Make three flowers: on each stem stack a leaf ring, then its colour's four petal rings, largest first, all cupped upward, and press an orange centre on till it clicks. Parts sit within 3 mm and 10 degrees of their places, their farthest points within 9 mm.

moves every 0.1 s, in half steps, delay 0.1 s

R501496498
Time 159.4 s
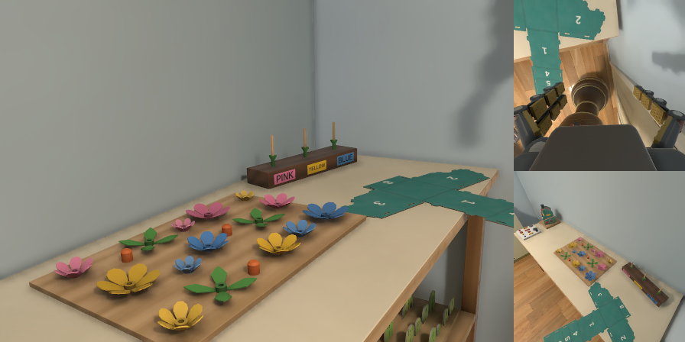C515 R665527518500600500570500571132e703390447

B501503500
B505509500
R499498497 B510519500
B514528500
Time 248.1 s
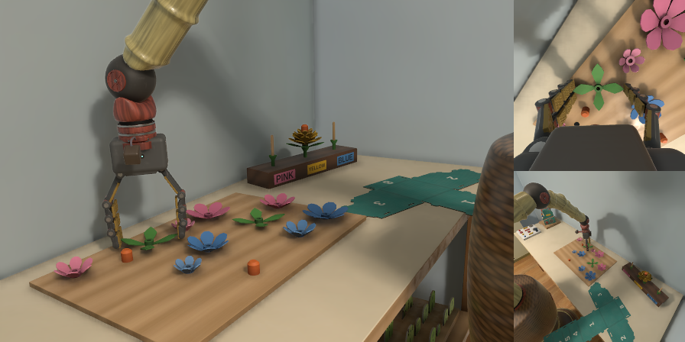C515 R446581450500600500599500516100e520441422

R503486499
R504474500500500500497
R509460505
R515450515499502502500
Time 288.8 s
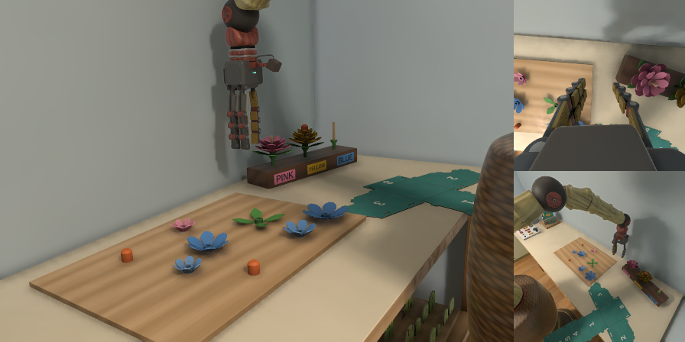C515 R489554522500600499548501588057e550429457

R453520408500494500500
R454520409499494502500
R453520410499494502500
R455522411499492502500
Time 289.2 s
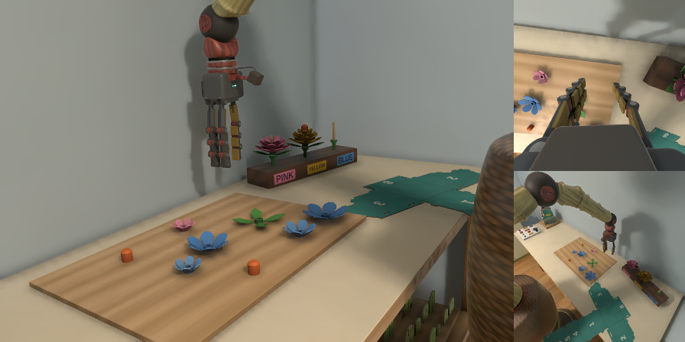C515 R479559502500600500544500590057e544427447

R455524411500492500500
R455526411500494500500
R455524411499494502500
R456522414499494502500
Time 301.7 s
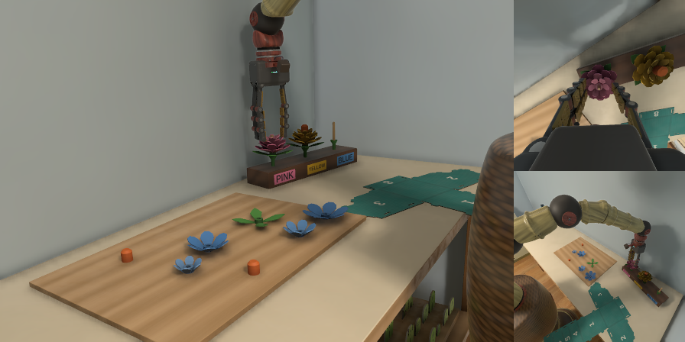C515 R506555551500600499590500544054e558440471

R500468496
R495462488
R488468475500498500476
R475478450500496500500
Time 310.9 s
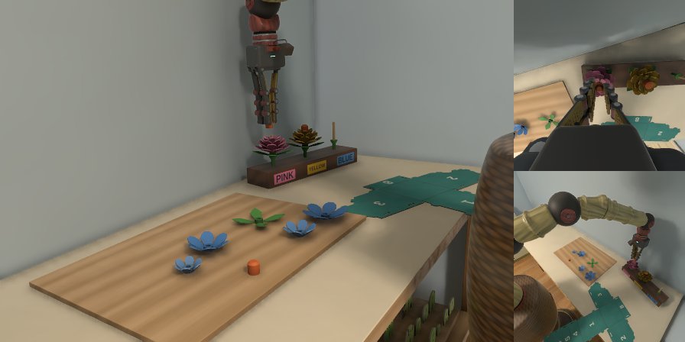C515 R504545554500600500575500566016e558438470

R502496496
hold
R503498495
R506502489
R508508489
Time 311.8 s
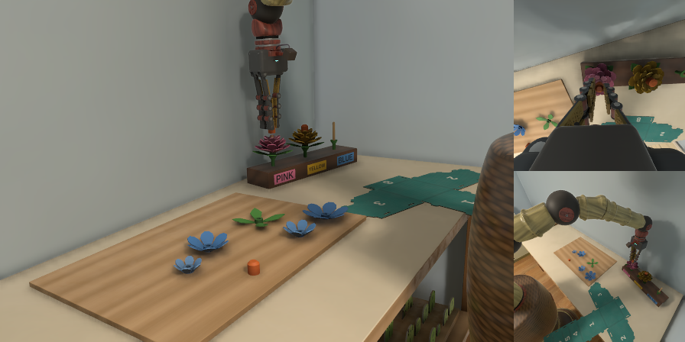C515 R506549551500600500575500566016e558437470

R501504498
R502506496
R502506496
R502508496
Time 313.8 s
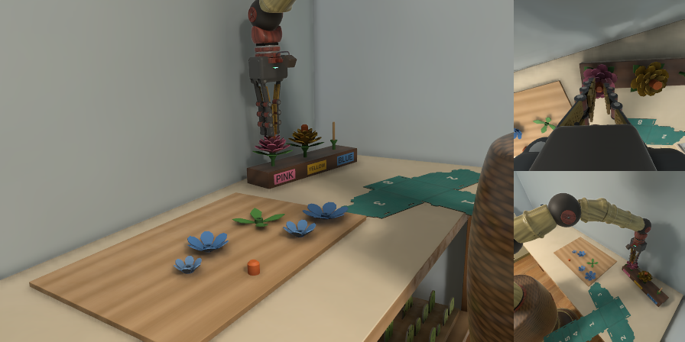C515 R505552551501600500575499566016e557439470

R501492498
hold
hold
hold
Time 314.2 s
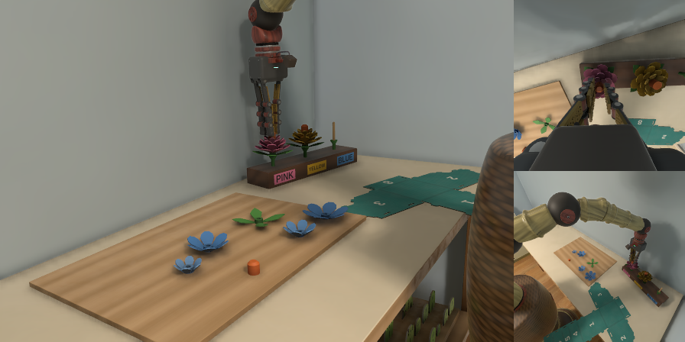C515 R505552552500600501575499566021e558438470

hold
hold
hold
R502482496
R500470496500500500540
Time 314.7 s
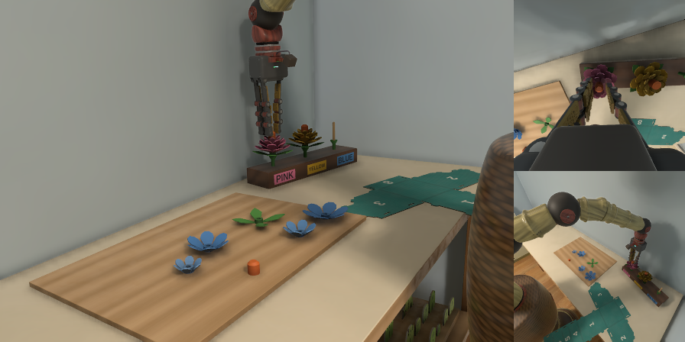C515 R505552552500600501575499566028e558438470

R500462488500494500540
R500470475499486502540
R496486450501476503540
R491504422501470503540
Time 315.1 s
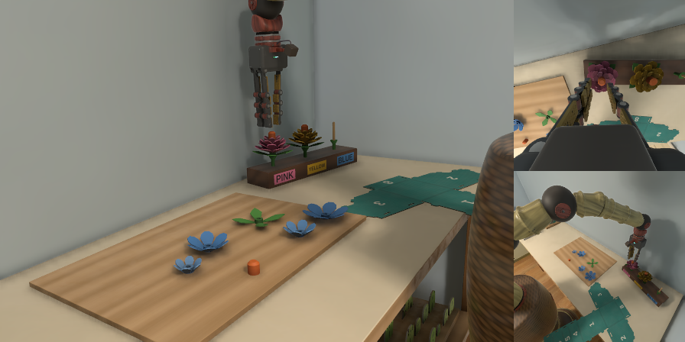C515 R505545548499600501570500571036e559433468

R489518400501468503540
R488526393501466503540
R488532393501466503540
R487536395500466504540
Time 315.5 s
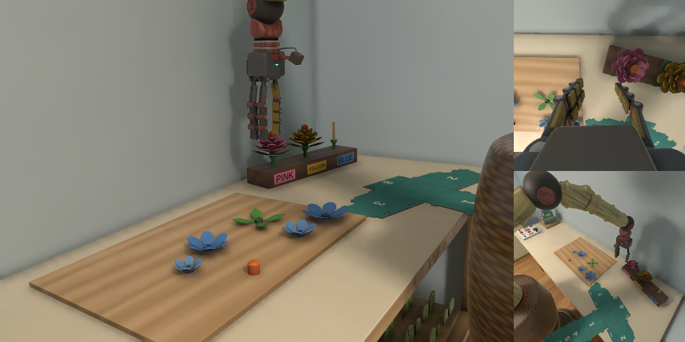C515 R502550527497600502551500586071e558423457

R489538396500468504540
R490538394500468504500
R490538394498466504500
R489538396498466504500
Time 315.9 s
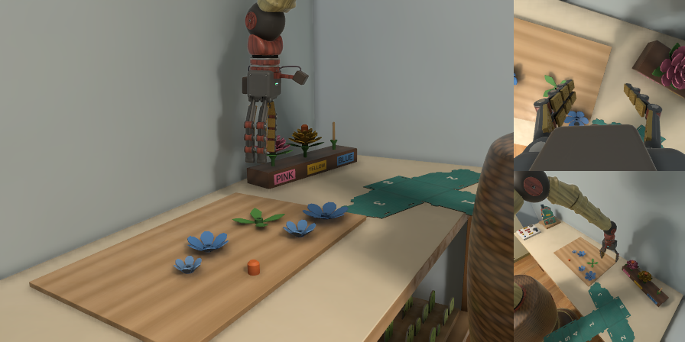C515 R500559505494600501528500596106e556418448

R491540397500468504500
R490540398500468504500
R492534407500466504500
R493528421500468504500
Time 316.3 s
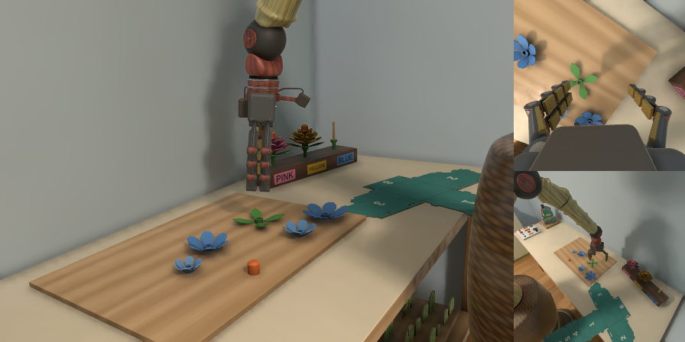C515 R497568483491600500503500600115e553417440

R496518445498474504500
R498510467499482502500
R501502485499490502500
R503498495
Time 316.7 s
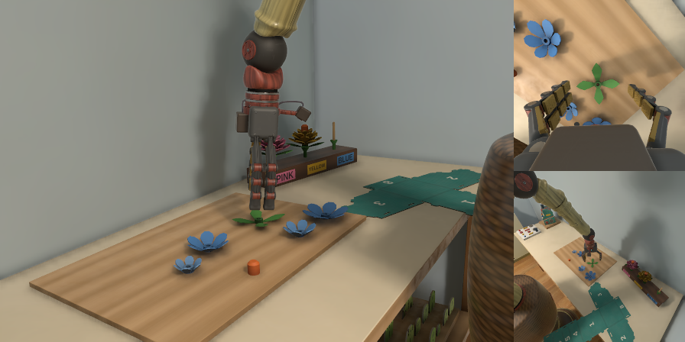C515 R495573472490600499486500599115e551418435

hold
hold
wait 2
R504496502
hold
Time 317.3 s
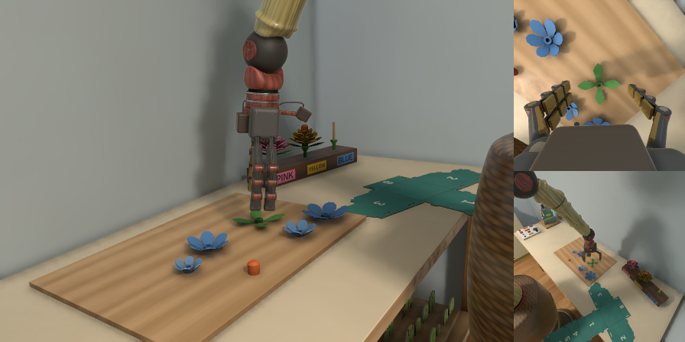C515 R496573472490599499485500599115e551418435

hold
R502498501
hold
R502500501
R503516499
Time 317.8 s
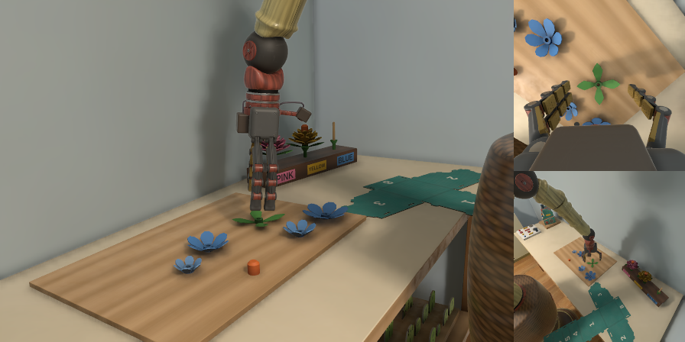C515 R496573472490599499485500599115e551418435

R504534500500498500500
R504542500
R502536501
R503520499
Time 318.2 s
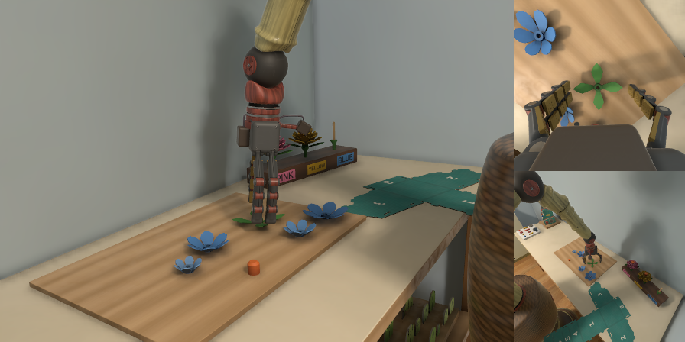C515 R496580472490599498484500599115e548422437

hold
hold
R503496499500500500482
hold
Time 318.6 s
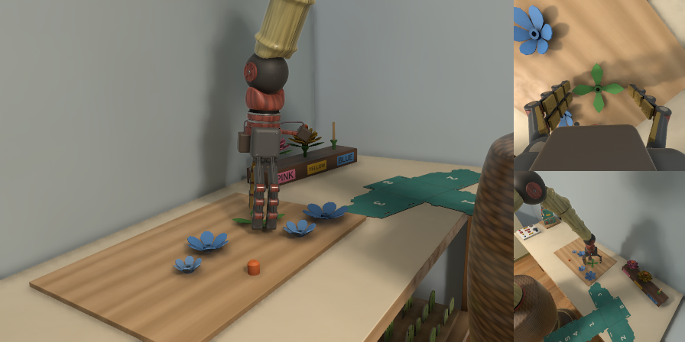C515 R496582472490599499484500599115e547424438

hold
hold
hold
hold
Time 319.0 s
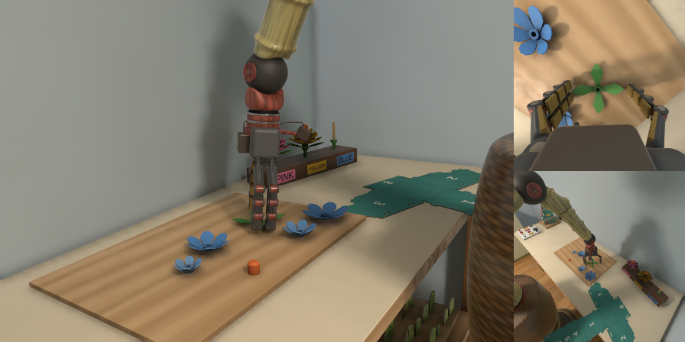C515 R496582472490599498484500599108e547424438

hold
hold
hold
R503502499
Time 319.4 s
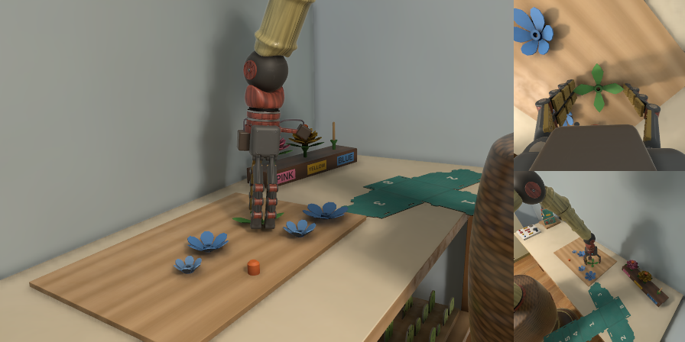C515 R496581472490599499484500599099e547424438

R503498499
R503486499
R504474500
R506460506
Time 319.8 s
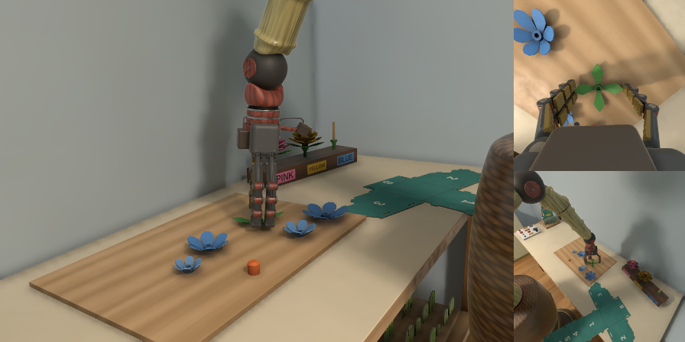C515 R496580472490600498484500599097e548423438

R511452517499502502500
R523446542500504500500
R532444566500506500500
R539446583
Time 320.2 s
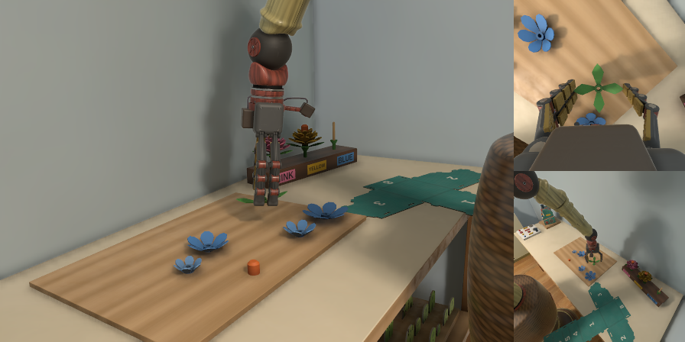C515 R499570478490599499486500599097e553417437

R541450591500504500500
R543452592500506500500
R545454593501506498500
R545458593501504498500
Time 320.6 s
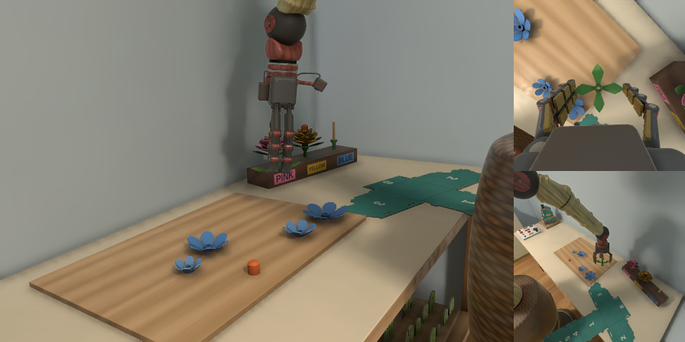C515 R507559498489599498490501599097e561414443

R544460595500506500500
R546464594502506501500
R545464596503506499500
R545468596
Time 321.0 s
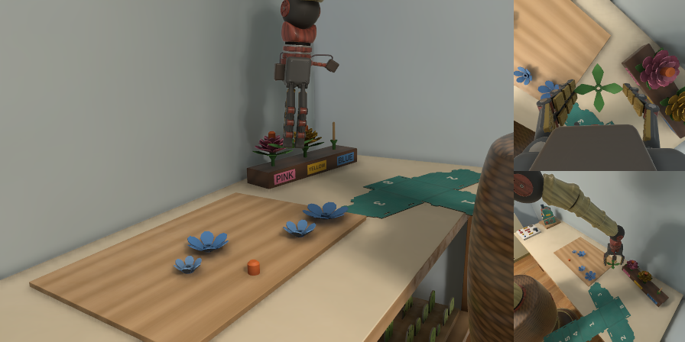C515 R517552519489599499494500600097e568414451

R545468598503504499500
R545474596500506500500
R545476596500506500500
R546478598503506499500
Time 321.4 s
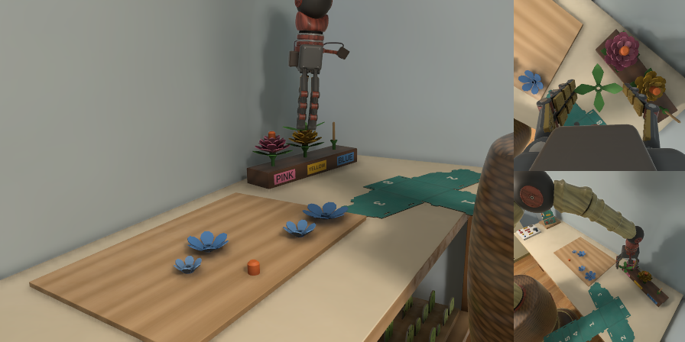C515 R526546540489599499497501600097e573418460

R546480598503506499500
R545486596
R545492596502504501500
R544496595503506499500
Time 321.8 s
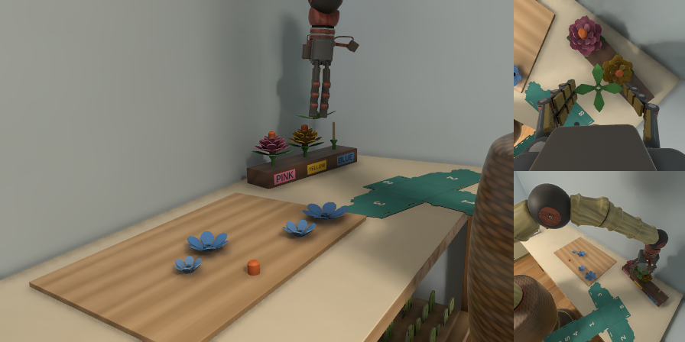C515 R536543562489599499500501600097e577427472

R541500591503506499500
R535506577503506499500
R529510559
R520508538503504499500
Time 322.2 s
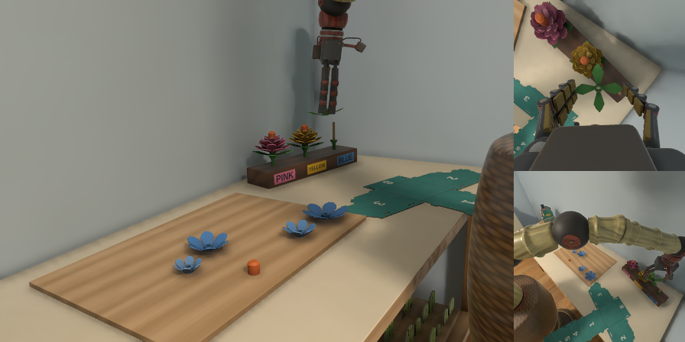C515 R545545581490599499505501600097e581442483

R511504522
R505500507502502501500
hold
hold
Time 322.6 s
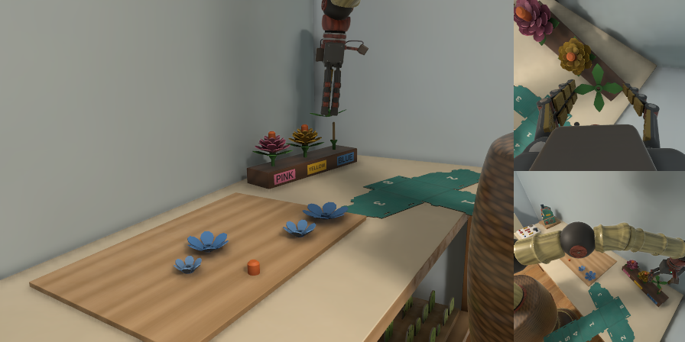C515 R547546586489599500507501600097e582450487

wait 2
R500496496
R498496495
R498494492
hold
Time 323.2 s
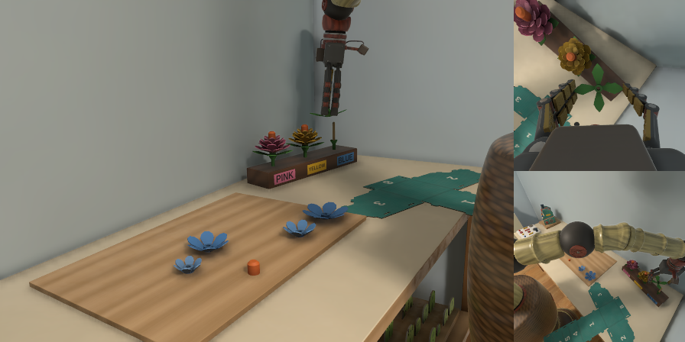C515 R547546586489599500507500600097e583449487

hold
hold
R510500508502500501500
R518502517
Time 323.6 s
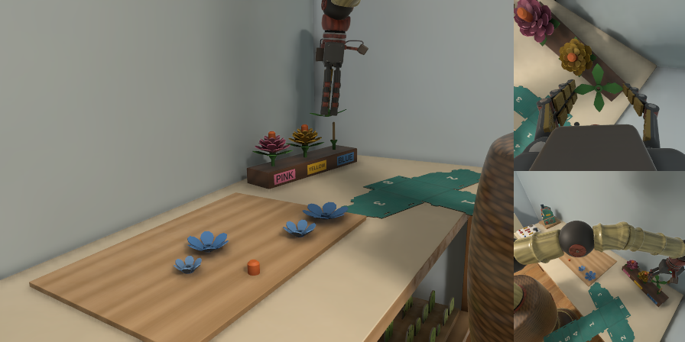C515 R547546585489599500507500600097e582449487

R524504522502500501500
R523506524503500504500
R518508517
R513508509
